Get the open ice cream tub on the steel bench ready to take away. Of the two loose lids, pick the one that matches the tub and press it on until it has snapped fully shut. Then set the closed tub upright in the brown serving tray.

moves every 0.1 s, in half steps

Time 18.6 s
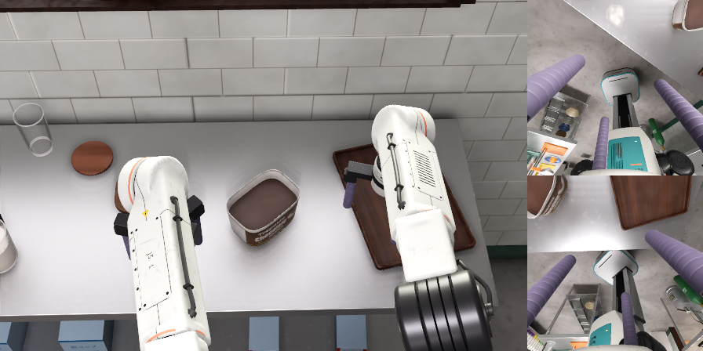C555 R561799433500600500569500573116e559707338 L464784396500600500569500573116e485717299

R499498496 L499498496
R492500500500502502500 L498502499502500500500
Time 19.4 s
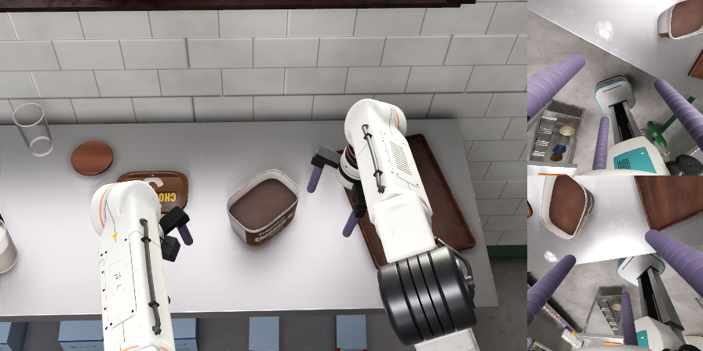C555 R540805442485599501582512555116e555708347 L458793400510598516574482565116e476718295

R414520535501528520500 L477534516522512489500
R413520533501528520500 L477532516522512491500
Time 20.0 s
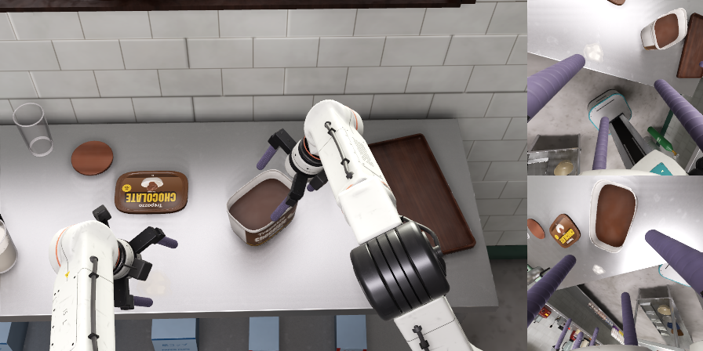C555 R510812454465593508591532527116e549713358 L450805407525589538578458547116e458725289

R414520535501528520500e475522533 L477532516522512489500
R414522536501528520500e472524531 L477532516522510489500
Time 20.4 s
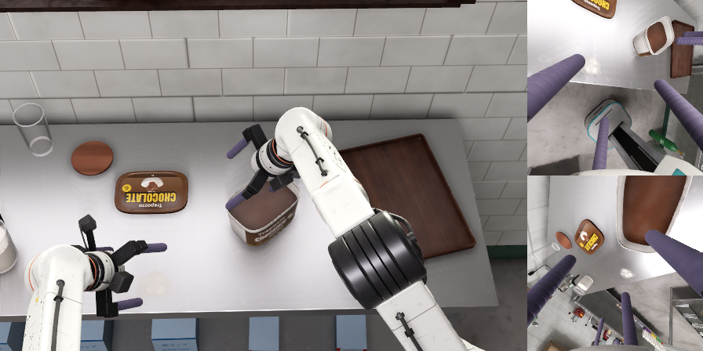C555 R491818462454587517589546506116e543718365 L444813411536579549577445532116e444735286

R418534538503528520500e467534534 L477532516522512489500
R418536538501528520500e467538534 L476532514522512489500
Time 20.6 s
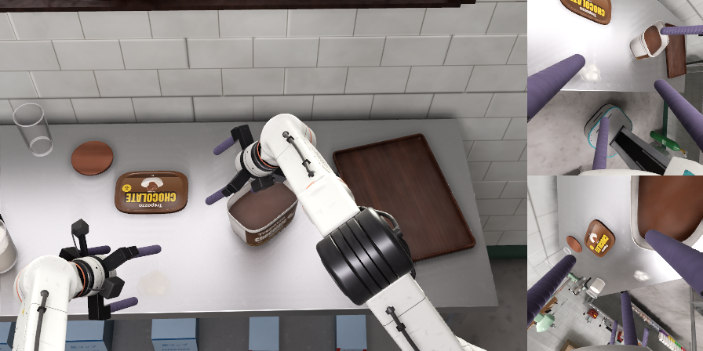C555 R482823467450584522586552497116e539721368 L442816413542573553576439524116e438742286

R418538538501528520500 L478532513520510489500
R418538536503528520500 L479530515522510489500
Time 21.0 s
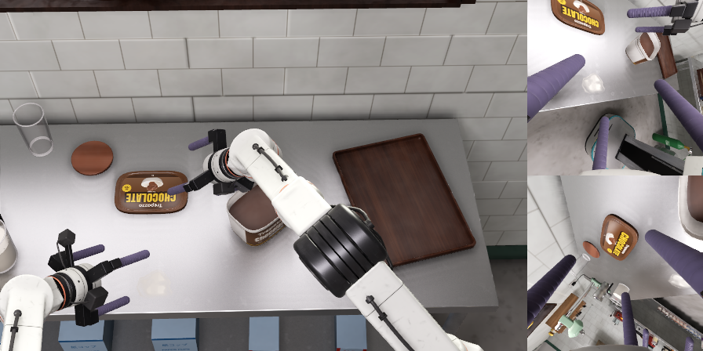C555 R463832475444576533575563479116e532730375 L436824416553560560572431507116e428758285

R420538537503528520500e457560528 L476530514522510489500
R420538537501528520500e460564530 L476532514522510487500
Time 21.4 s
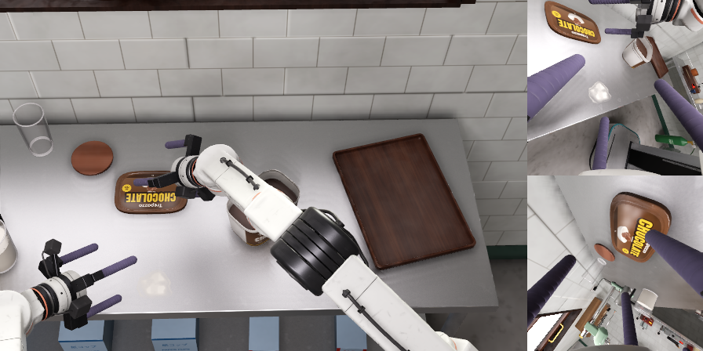C555 R444841484442568545559573465116e525743381 L430831420563545564565425489116e424776288

R429532537503526520500e473572535 L480528513520510489500
R443524528502520516500 L484520510517508492500
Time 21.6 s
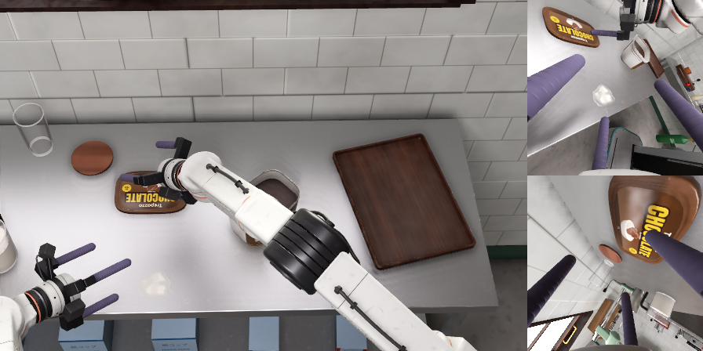C555 R437845488442564550550576459116e522750385 L428834421567538564562423481116e424785291

R461516517502514510500 L491514504511504495500
R479506509503508505500 L498504500505502497500
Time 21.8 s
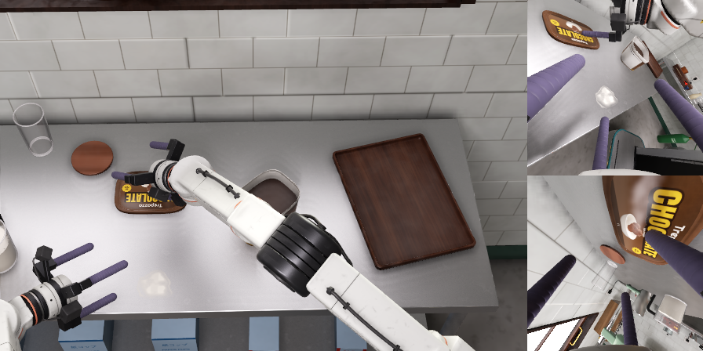C555 R433847490443563553546578457116e520755386 L427836422568535564560423478116e424789293

R494498501503504503500 L501500498
hold
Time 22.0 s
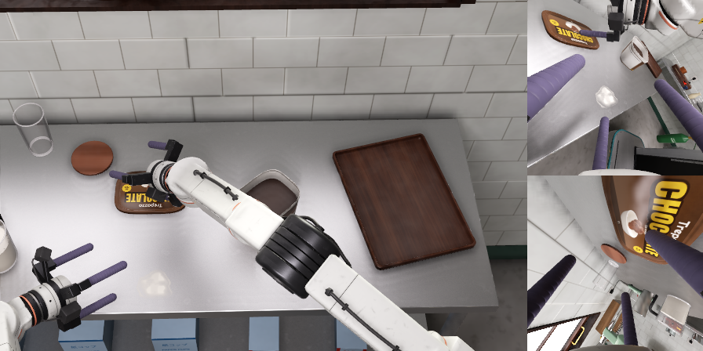C555 R432846490443562554545578457116e519756386 L427836421569534564560423478116e424790293

hold
hold
hold
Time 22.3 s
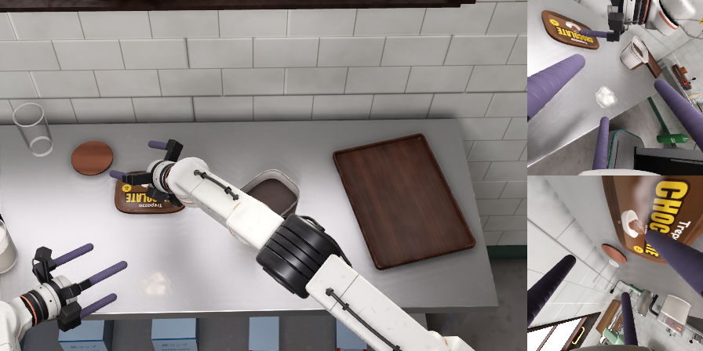C555 R432846490443562554545579458116e519756386 L427836422568534564560423478116e424790293

hold
R509498496 L505496497
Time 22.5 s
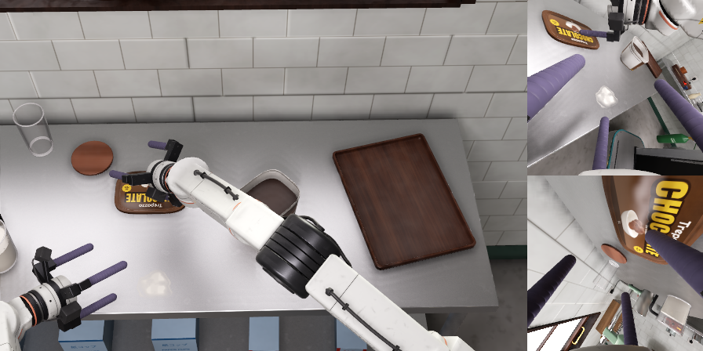C555 R432846490443562554545579458116e519756386 L427836422568534564560423478116e424790293

hold
hold
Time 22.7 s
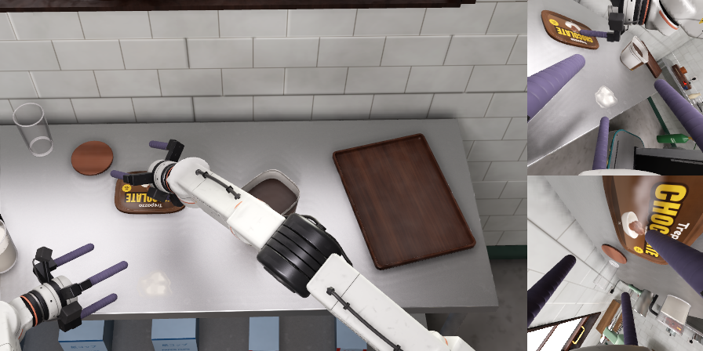C555 R433846490443562554545579458116e519756386 L427836421568534564560423478116e424790293

L504496499
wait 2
R505504497
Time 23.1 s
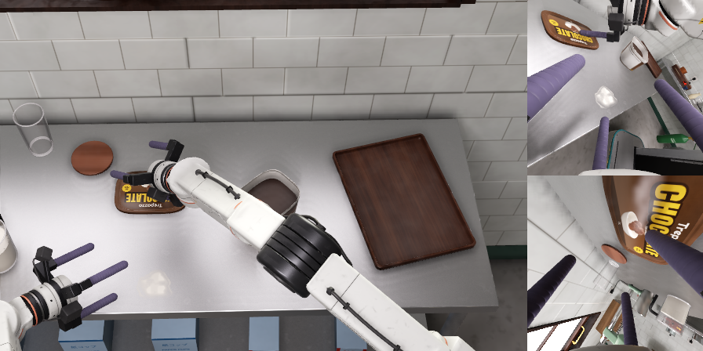C555 R433846490443562554545579458116e519756386 L427836422568534564560423478116e424790293

R505512497
R505524495
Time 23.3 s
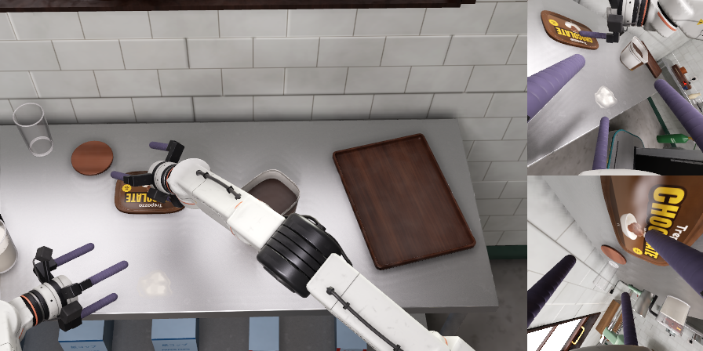C555 R433848490443562554545579458116e519756387 L427836421568534564560423478116e424790293

R505532495
R507532494
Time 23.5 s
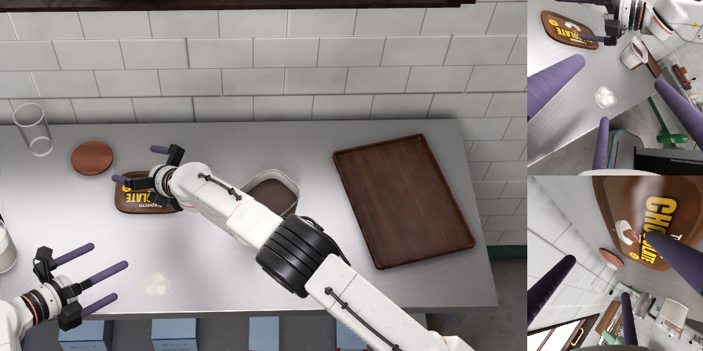C555 R433851490443562554545579457116e518758387 L427836422568534564560423478116e424790293

R505524495
R505516495500498500500
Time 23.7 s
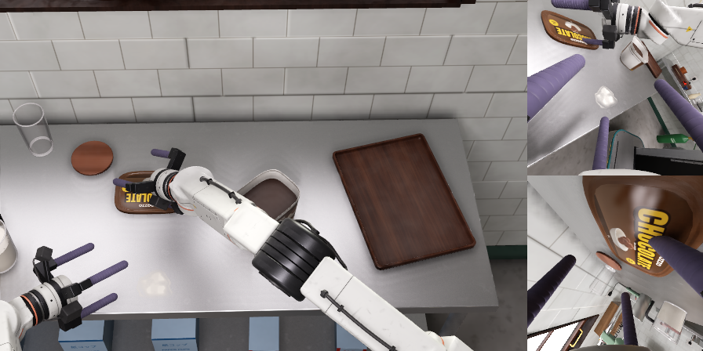C555 R433854489443562554545579458116e517760386 L427836422568534564560423478116e424790293

R504508491500496500500
R505510478500490500500
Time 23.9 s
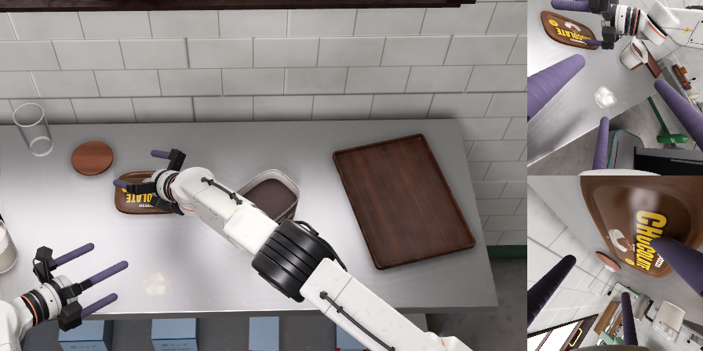C555 R433854489442561554545579458115e517760386 L427835421568534564560423478116e424790293

R505510462500482500500
R505510443500474498500e509484504
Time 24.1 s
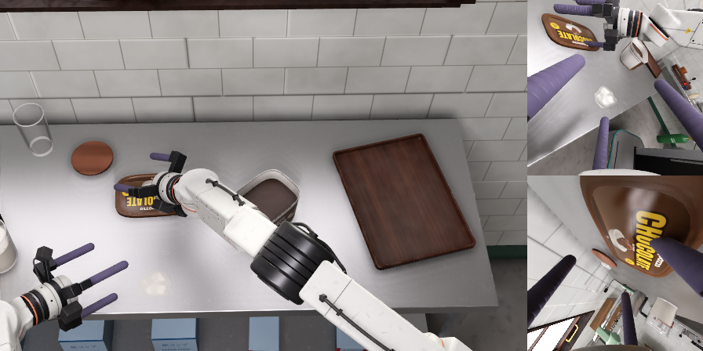C555 R433854486439561550547579461115e517759385 L427836421568534564560423478116e424790293

R505510433500468498500e520478516
R506510429498464499500e520480514
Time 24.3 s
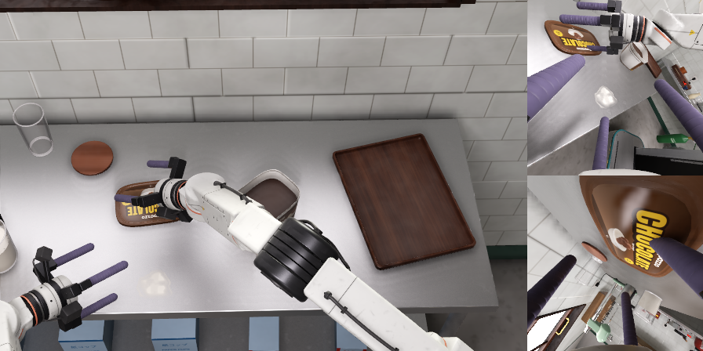C555 R434854479433561543551580467115e519755385 L427836421569534564560423478116e424790293

R505510425499462496500
R505510425500462498500
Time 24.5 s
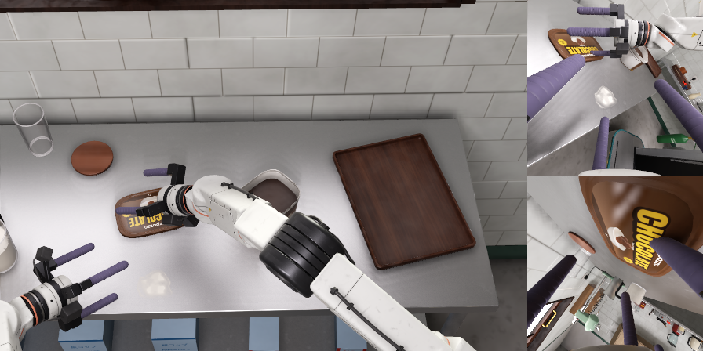C555 R434854472428561534555579475114e520752385 L427836421568534564560423478116e424790293

R507510424498462499500
R507510426499462496500
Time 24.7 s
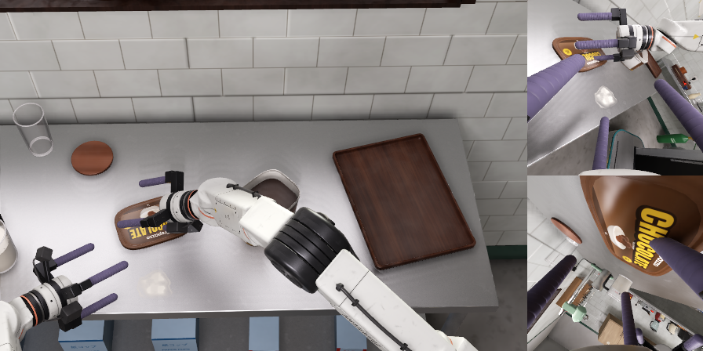C555 R434854464424561523558579482115e523750386 L427836421568534564560423478116e424790293

R507510424500464498500
R508510430500466498500
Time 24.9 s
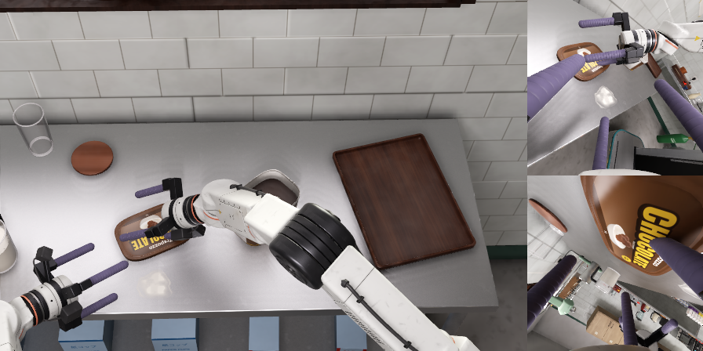C555 R435854457422561514560579490114e524748387 L427836421568534564560423478116e424790293

R508510439500470498500e501504504
R506506455500478498500
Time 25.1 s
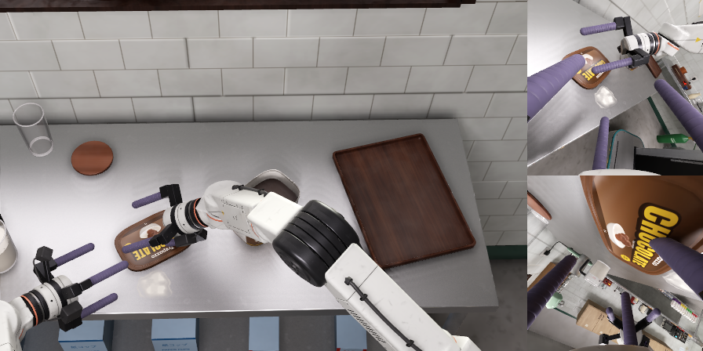C555 R435854450421561505561579496115e525747387 L427836421568534564560423478116e424790293

R504502472500486498500
R503490487
